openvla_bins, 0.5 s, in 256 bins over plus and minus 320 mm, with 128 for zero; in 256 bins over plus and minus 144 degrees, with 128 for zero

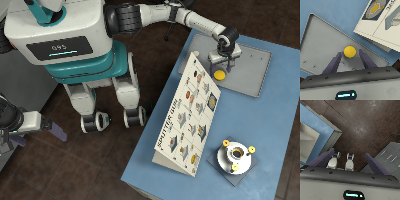R -349 129 844, 12 43 89, -99 13 6, 128. L 335 -133 1235, 12 44 89, -96 30 -2, 73. Base. Camera 1127, -12 -43 -89

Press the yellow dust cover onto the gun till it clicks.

128 128 128 128 128 128 255 129 132 136 128 128 128 145 128 128 128
